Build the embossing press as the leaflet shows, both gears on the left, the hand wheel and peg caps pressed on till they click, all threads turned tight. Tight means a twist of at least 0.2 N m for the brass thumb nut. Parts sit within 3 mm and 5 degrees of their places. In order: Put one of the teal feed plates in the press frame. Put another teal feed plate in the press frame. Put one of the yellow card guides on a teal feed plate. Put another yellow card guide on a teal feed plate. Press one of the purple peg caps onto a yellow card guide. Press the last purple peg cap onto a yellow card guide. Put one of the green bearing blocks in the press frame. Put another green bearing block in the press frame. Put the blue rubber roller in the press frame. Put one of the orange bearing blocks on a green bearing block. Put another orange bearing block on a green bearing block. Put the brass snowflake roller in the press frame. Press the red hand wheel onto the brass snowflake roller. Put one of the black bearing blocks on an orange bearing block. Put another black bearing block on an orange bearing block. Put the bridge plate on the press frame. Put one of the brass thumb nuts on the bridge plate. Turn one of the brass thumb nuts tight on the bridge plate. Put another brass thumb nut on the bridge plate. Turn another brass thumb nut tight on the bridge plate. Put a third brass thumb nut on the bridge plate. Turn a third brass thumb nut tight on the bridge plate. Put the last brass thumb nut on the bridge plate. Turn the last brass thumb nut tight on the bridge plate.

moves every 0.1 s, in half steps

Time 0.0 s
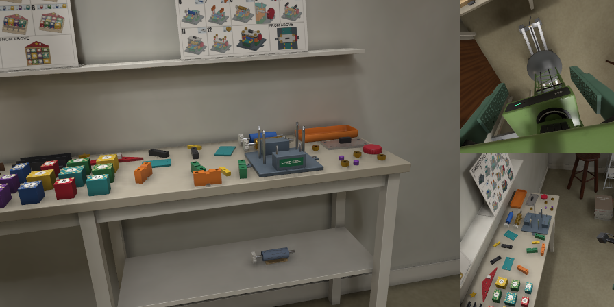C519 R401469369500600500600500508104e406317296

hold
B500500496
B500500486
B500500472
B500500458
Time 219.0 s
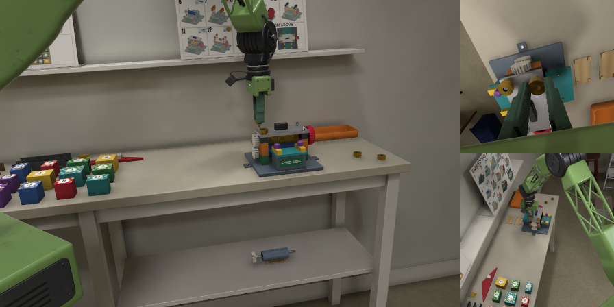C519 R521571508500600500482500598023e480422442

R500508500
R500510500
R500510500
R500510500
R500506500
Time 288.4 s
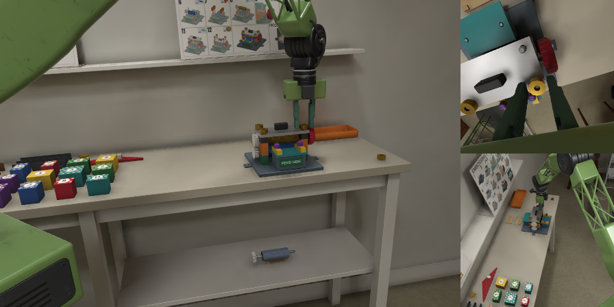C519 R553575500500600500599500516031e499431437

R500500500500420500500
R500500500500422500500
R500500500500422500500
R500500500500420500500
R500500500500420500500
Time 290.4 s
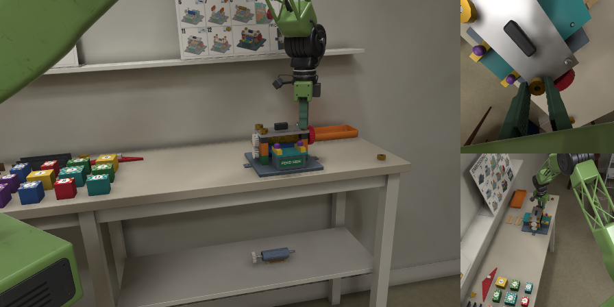C519 R553575500500600500534500594023e499431437

R500500500500582500500
R500500500500582500500
R500500500500580500500
R500500500498580501500
R500500500498582501500
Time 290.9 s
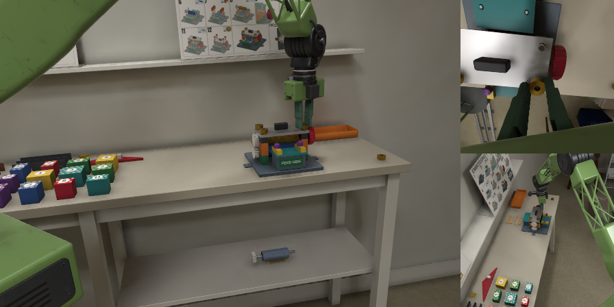C519 R553575500500600500590500544023e499431437

R500500500500582500500
R500500500500582500500
R500500500500582500500
R500500500500582500500
R500500500498580501500
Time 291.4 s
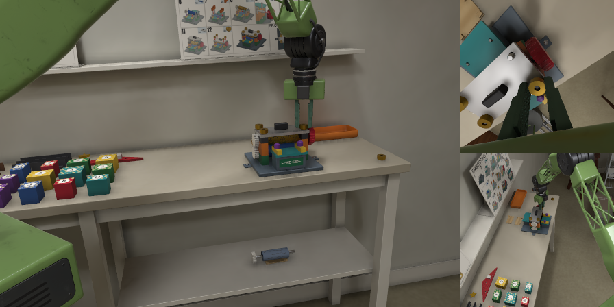C519 R553575500500600500595500469023e499431437

R500500500498580501500
R500500500500582500500
R500500500500582500500
R500500500500582500500
R500500500500582500500
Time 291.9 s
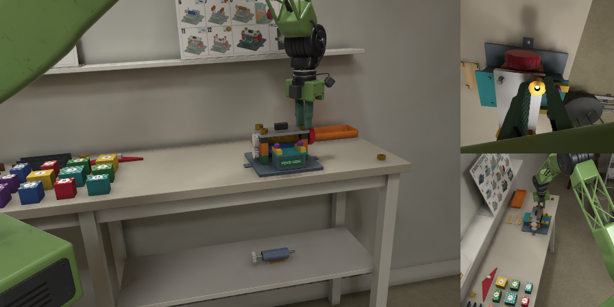C519 R553575500500600500546500411023e499431437

R500500500500580500500
R500500500500580500500
R500500500500582500500
R500500500500582500500
R500500500500582500500
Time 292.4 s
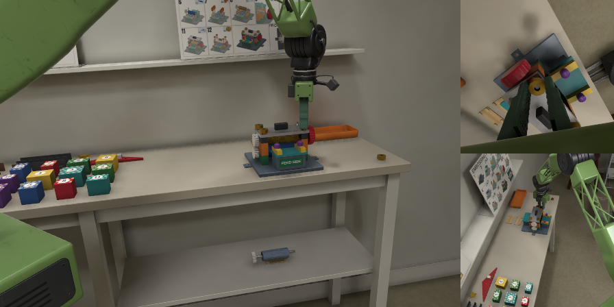C519 R553575500500600500472500404023e499431437

R500500500500582500500
R500500500498580501500
R500500500498580501500
R500500500500582500500
R500500500500582500500
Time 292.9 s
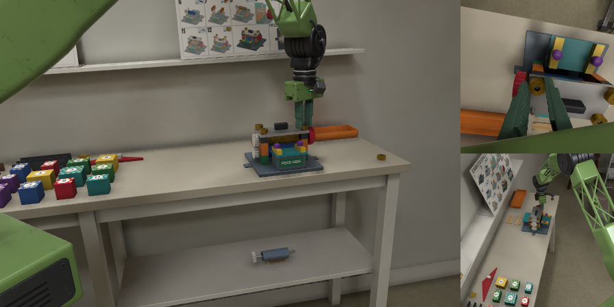C519 R553575500500600500413500451023e499431437

R500500500500582500500
R500500500500582500500
R500500500498582501500
R500500500498580501500
R500500500500580500500
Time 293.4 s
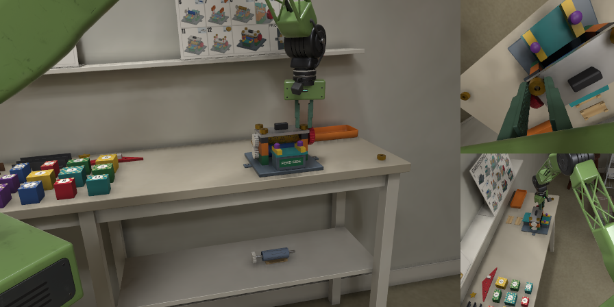C519 R553575500500600500403500525023e499431437

R500500500500568500510
R500500500500538500508
hold
hold
hold
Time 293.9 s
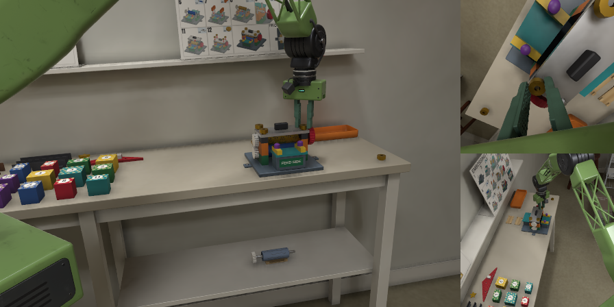C519 R553575500500600500412500548023e499431437

hold
hold
hold
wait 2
R500500500500466500500
R500500500500432500500
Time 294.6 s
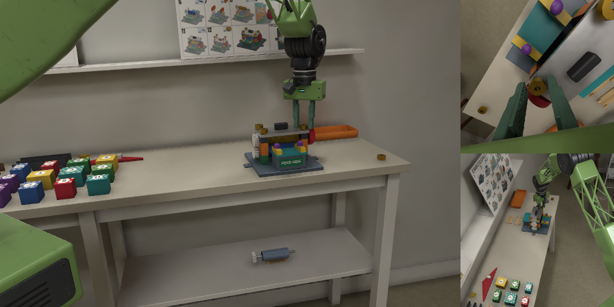C519 R553575500500600500408500539031e499431437

R500500500500418500500
R500500500500418500500
R500500500500420500500
R500500500500420500500
R500500500500420500500
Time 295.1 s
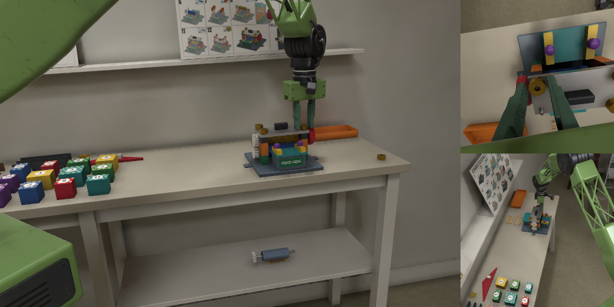C519 R553575500500600500407500464031e499431437

R500500500500420500500
R500500500500422500500
R500500500500422500500
R500500500500420500500
R500500500500420500500
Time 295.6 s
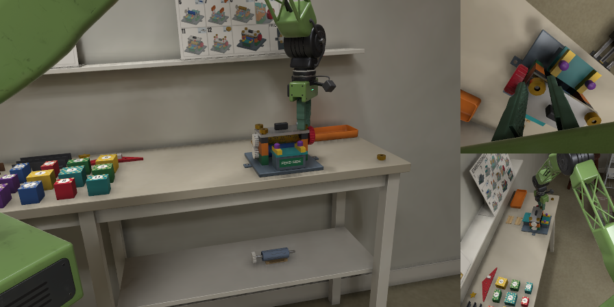C519 R553575500500600500457500410031e499431437

R500500500500420500500
R500500500501420502500
R500500500501420502500
R500500500500420500500
R500500500500420500500
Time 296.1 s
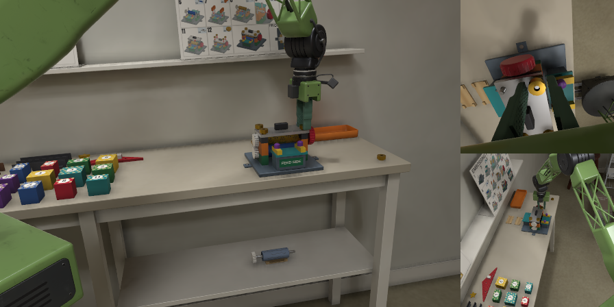C519 R553575500500600500530500405031e499431437

R500500500500422500500
R500500500500422500500
R498500501500420500500
R500500500500420500500
R500500500500420500500
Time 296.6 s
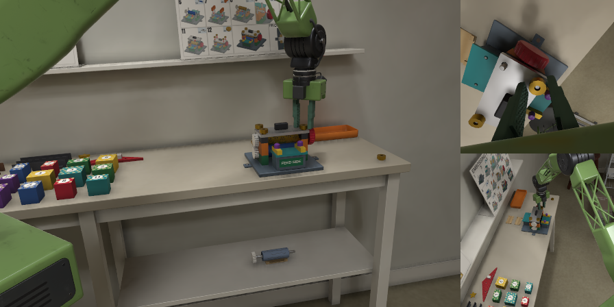C519 R553575500500600500587500451031e499431437

R500500500500420500500
R500500500500420500500
R500500500500420500500
R500500500500420500500
R500500500500420500500
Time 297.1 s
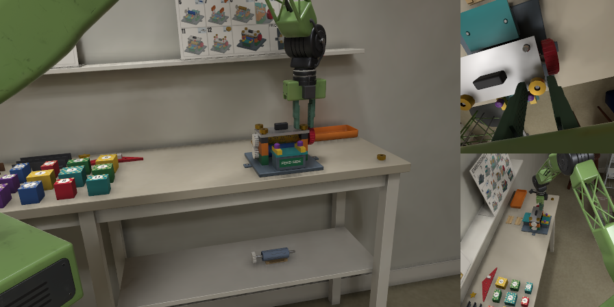C519 R553575500500600500597500525031e499431437

R500500500500422500500
R500500500500422500500
R500500500500420500500
R500500500500420500500
R500500500500420500500
